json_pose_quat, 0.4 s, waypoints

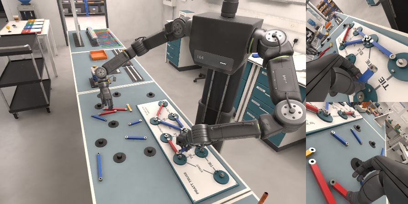R 384 -482 58, 0 1 -100, 46 89 1, 30, tips 13 18 104, 19 61 106, 5 61 106, -9 34 55, -18 33 50. L 387 58 67, 0 1 -100, 49 87 1, 7, tips 13 -33 105, 19 -53 106, 4 -51 106, -8 -34 56, -18 -33 50. Base. Camera 980 321 737, -66 -51 -55, -63 77 3
{"right": {"position": [0.384, -0.482, 0.058], "rotation": [0.002, -0.239, -0.971, -0.004], "gripper": 0.030, "thumb": [0.013, 0.018, 0.104], "index": [0.019, 0.061, 0.106], "middle": [0.005, 0.061, 0.106], "ring": [-0.009, 0.034, 0.055], "little": [-0.018, 0.033, 0.050]}, "left": {"position": [0.387, 0.058, 0.067], "rotation": [0.000, 0.254, 0.967, 0.003], "gripper": 0.007, "thumb": [0.013, -0.033, 0.105], "index": [0.019, -0.053, 0.106], "middle": [0.004, -0.051, 0.106], "ring": [-0.008, -0.034, 0.056], "little": [-0.018, -0.033, 0.050]}, "base": [0.000, 0.000, 0.000]}

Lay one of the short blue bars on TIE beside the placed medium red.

{"right": {"position": [0.391, -0.488, 0.043], "rotation": [0.002, -0.255, -0.967, -0.001], "index": [0.020, 0.061, 0.106], "middle": [0.005, 0.061, 0.105]}, "left": {"position": [0.369, 0.080, 0.050], "rotation": [-0.001, 0.328, 0.945, 0.003], "gripper": 0.000, "thumb": [0.012, -0.052, 0.097], "index": [0.018, -0.046, 0.104], "middle": [0.004, -0.041, 0.102]}}
